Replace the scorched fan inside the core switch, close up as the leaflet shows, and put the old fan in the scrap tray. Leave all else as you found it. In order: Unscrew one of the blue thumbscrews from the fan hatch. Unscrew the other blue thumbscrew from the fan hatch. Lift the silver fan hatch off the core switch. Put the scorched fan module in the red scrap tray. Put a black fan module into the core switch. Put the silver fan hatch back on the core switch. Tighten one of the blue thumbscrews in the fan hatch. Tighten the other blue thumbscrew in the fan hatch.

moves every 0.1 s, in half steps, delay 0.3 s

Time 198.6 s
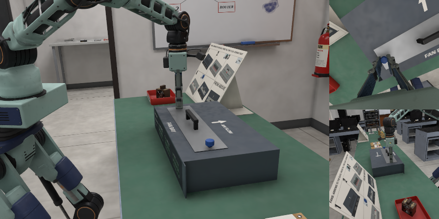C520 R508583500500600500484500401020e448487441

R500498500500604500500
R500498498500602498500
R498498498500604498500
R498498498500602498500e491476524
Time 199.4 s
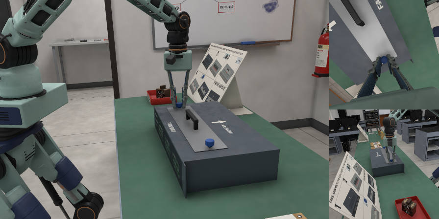C520 R508583500499600500402499517020e445475451

R500496498498604498500e493480531
R500496498498604498500
R500496498500604498500
R500496498500602498500
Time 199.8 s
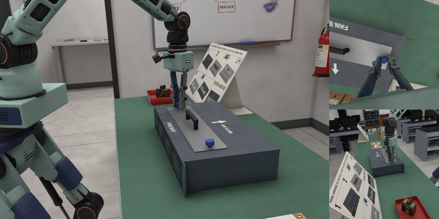C520 R508583500500600501444499583020e443470458

R500496500498604498500
R500496500498604500500e493488531
R500496498500604500500
R500496498500602500500
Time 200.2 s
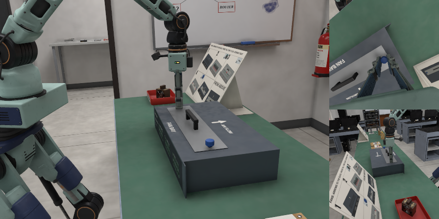C520 R508583500500600501519499598020e442466465

R500496498500602498500
R500494500498604498500
R500494500498604498500e494490529
R500494498500604498500
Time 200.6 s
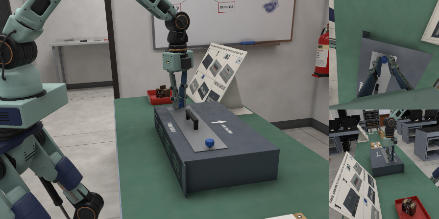C520 R508583500500600501583500555020e441464472

R500494498500602498500
R500494498500596498500
R500494500500560498500
hold
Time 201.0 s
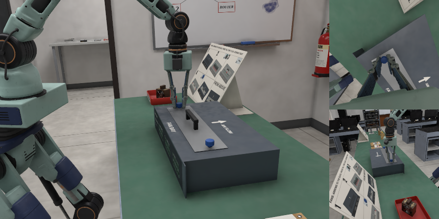C520 R508583500500600500598500479020e440462478

hold
hold
R500500500500500500500
hold
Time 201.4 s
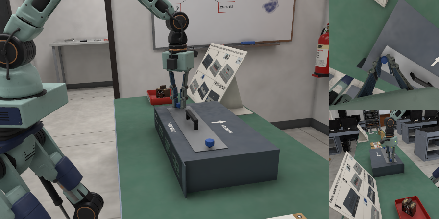C520 R508583500500600501584500446020e439462482

hold
hold
R500500500500500500514
hold
hold
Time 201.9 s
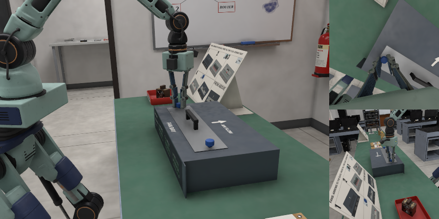C520 R508583500500600501584500446020e439462482

R498500500
R498498500500494500500
R500496500498480500500
R502496500498456500500
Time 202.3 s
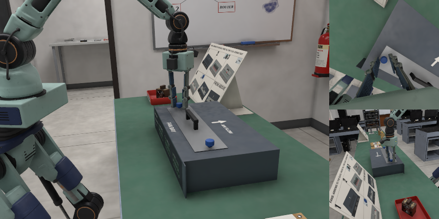C520 R508583500500600501584500446034e439462482

R500500500500424500500
R500500498500402500500
R500500500500392502500
R500500502500392502500e508510462
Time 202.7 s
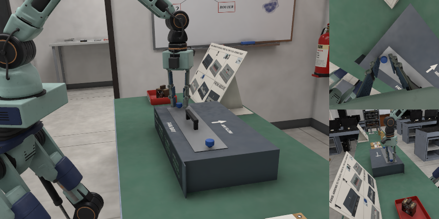C520 R509582500500600500595500468034e439462481

R500502500500390500500
R500502498500392500500
R500500500500392502500
R500500500500390502500
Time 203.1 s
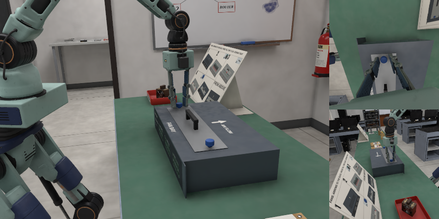C520 R509582500500600500588500548034e440463475

R500500500500390500500e508516462
R500500500500392500500
R500500500500392500500
R500502500498392502500
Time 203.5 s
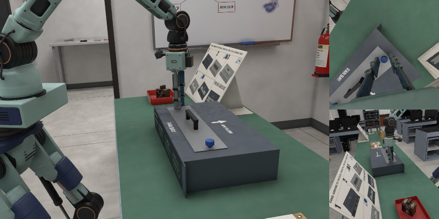C520 R508583500500600500514500599034e442466465

R500502500498392502500e511522464
R500500500500392502500
R500500498500392500500
R500500500500392500500
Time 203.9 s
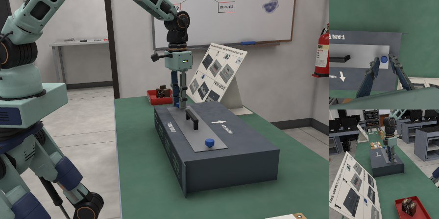C520 R509583500500600500445500583034e443469460

R498502502500390502500e509530466
R500502500500390502500
R500502500500390500500
R500500500500392500500
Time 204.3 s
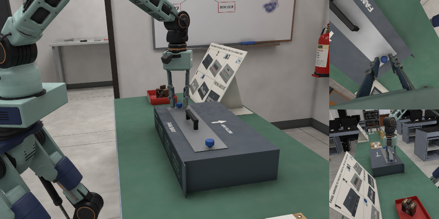C520 R508582500500600500401500515034e444473453

R500500500500392500500e508530472
R500500500500392500500
R500502500498390502500
R500502500498392502500e509532478
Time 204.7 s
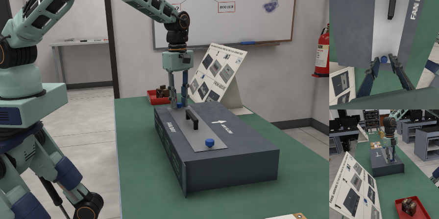C520 R508582500500600500422500437034e446479447

R500500500500392502500
R500500500500410500500
R500500502500452500500
R498500500500484500500
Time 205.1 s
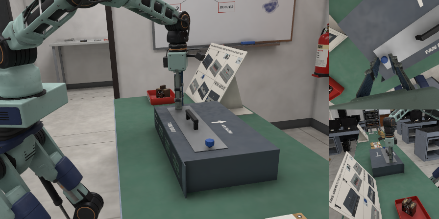C520 R509583500500600500494500400034e448486441

hold
R500500500500502500480
hold
hold
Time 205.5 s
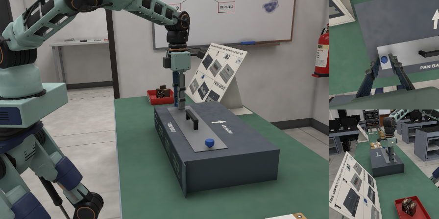C520 R508582500500600500527500404034e448489439

hold
hold
hold
R500500500500516500491e500502498
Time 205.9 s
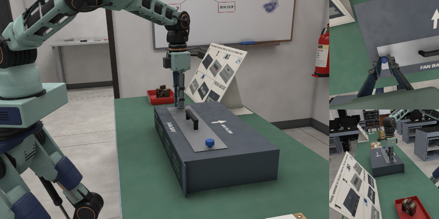C520 R509582500500600500526500403021e448489439

R500500500500556500500
R500500500500590500500
R500500500500602498500e493474517
R500500500500604498500
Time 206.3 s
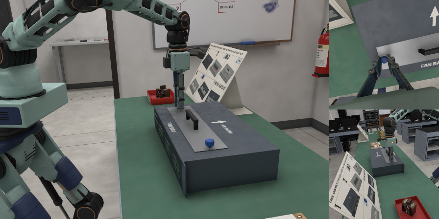C520 R509582500500600500507500400020e448488440

R500500500500604498500
R500500500500604498500
R500500500500602498500e493474521
R500500500500604498500
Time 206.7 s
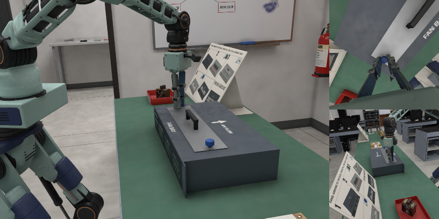C520 R509583500500600500442500419020e447484443

R500498500500604498500
R500498500500602498500
R500498500500604498500e492478526
R500498500500604498500
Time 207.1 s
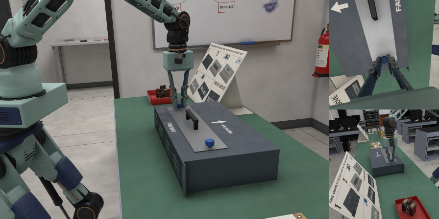C520 R508583500500600500401500484020e446478449

R500498500500604498500
R500498500500604498500
R500498500500602498500
R500498500500602498500e492482530
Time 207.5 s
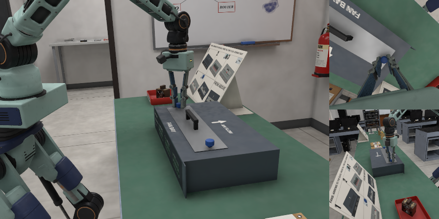C520 R508583500499600500419499559020e444473455

R502498500500604498500
R502496500500604498500
R502496500498604498500
R502496500498604498500
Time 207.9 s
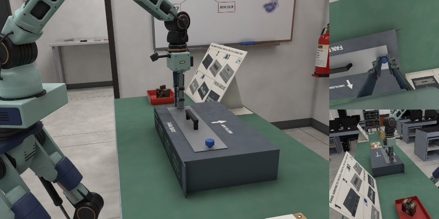C520 R508583500500600501485499599020e442468462

R502496500500604498500e494488529
R502496500500602498500
R502496500500602498500
R502496500500602498500
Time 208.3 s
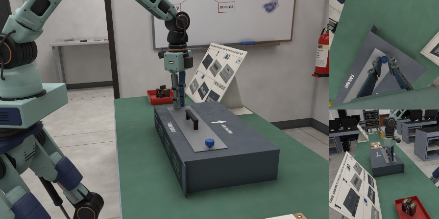C520 R508583500500600501561500579020e441465469

R500496500498604498500
R500496500498604498500e494492527
R500494500500602498500
R500494500500586498500
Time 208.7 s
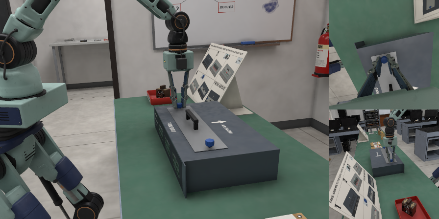C520 R508583500500600500600500503020e440463478

R500494500500548498500
hold
hold
R500500500500500500500
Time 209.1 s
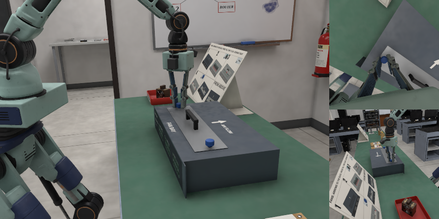C520 R508583500500600500584501446020e439462482

hold
hold
hold
R498500500500500500514
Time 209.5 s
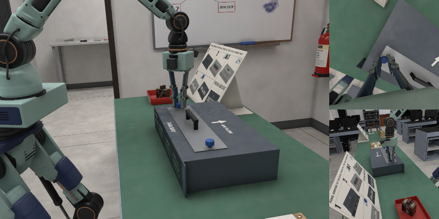C520 R508583500500600500584501445020e439462482

hold
hold
R500500500
hold
R500498500500490500500
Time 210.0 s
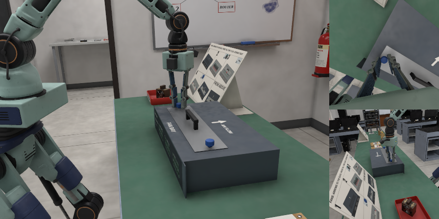C520 R508583500500600500584500445030e439462482

R500496500500474500500
R500498500500446500500
R502500500500414500500
R500500498500396500500
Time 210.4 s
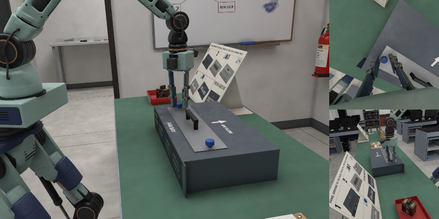C520 R508583500500600500585500448034e439462482

R500500498500392500500
R500500500498392500500e506510463
R500500500498392500500
R500500500500390502500
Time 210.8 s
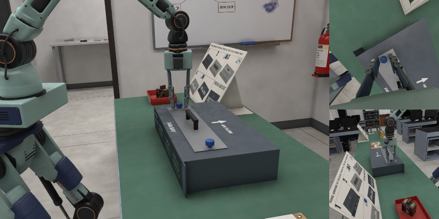C520 R509582500500600500600500504034e439462478

R500502500500392502500
R500502500500392502500
R498502500500392502500
R500500500500390500500e508516462
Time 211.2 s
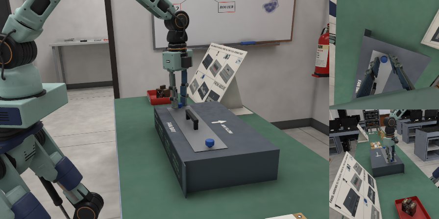C520 R508582500500600500565500576034e441464470

R500500500500390500500
R500500500500392502500
R500500500500392502500
R502500500500394500500e509524466
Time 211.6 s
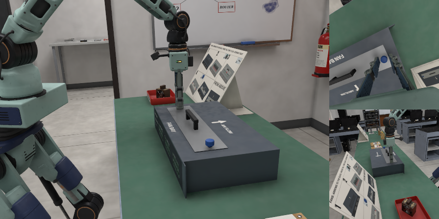C520 R508583500500600500487500599034e442467463

R500502500500392500500
R500502500500390500500
R500500500498392500500e510526470
R500500500498392502500
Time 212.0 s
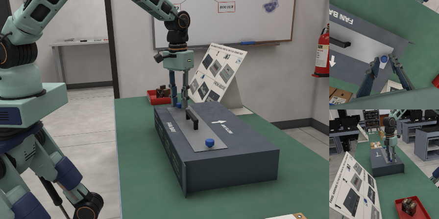C520 R509582500500600500412500548034e444473454

R500502500500392502500
R498502502500390502500
R500500500500392500500e506530473
R500500500500390500500
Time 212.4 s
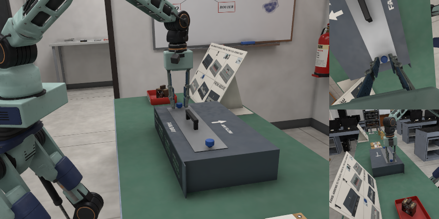C520 R509582500500600500402500478034e446477449

R500502498500390500500
R500500502500390502500e509532478
R500500500500392502500
R500502500500422500500
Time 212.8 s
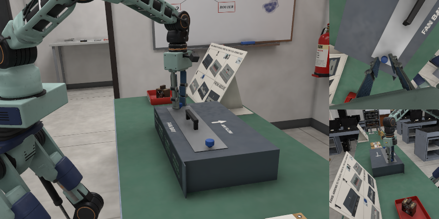C520 R509582500500600500450500413034e447484443

R498500500500466500500
R500500500
R502500500500500500466
hold
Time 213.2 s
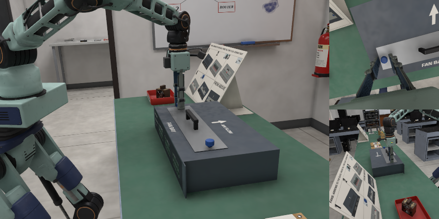C520 R509582500500600500523500403034e448489439

hold
hold
hold
hold
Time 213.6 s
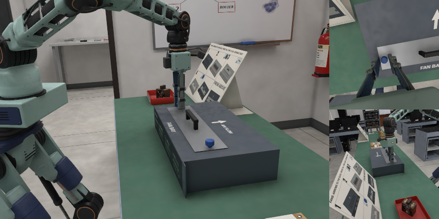C520 R509582500500600500526500404024e448489439

hold
hold
R498500500500544500500e499492504
R498500500500588500500
R498500500500602498500
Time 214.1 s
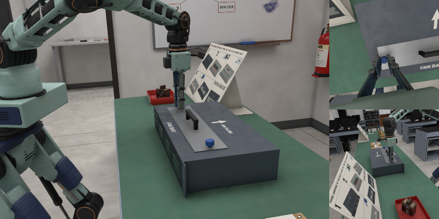C520 R509582500500600500526500403020e448489439

R498500500500604498500e493474519
R498500502500604500500
R500500502500604500500
R500500502500604498500
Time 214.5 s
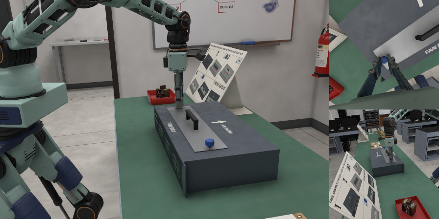C520 R509583500500600500465500406020e447484443

R500498502500604498500e493474521
R500498502500604498500
R500498502500602498500
R500498502500604498500
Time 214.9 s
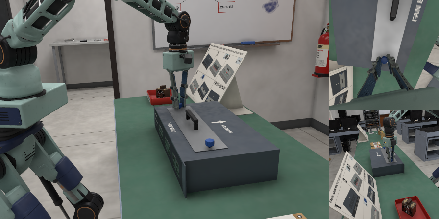C520 R509583500500600500413500450020e446479447

R500498502500604498500
R500498502499604496500e490478528
R502498502499602496500
R502498502500602498500
